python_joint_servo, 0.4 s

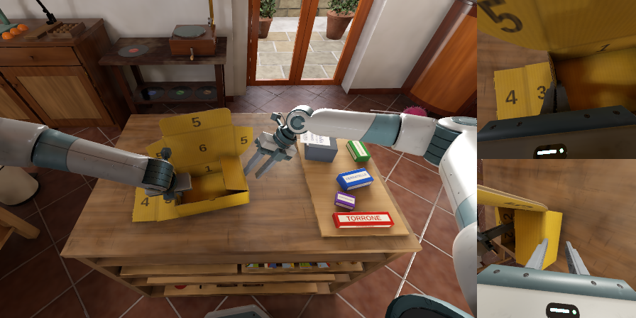R joints 70 45 -89 100 94 -56 47, 585 -132 75, -1 51 -86, 2 -86 -51, 44. L joints 88 28 -126 114 44 -60 108, 580 136 19, 39 -1 -92, 3 -100 2, 3. Torso joints 765. Base. Head -9 49. Camera 129 -16 687, 65 -10 -75, -15 -99 0
right.servo_j([1.217, 0.780, -1.547, 1.738, 1.642, -0.974, 0.819])
right.gripper.move(0.044)
left.servo_j([1.538, 0.494, -2.205, 1.997, 0.773, -1.055, 1.892])
left.gripper.move(0.003)
torso.move(0.765)
base.move(0.000, 0.000, 0.000)
head.move(-0.150, 0.851)

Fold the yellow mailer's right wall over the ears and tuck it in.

right.servo_j([1.313, 0.575, -1.694, 1.716, 1.403, -1.171, 1.121])
right.gripper.move(0.048)
left.servo_j([1.524, 0.446, -2.209, 1.951, 0.807, -1.061, 1.878])
left.gripper.move(0.000)
torso.move(0.763)
base.move(0.000, 0.000, -0.001)
head.move(-0.152, 0.850)
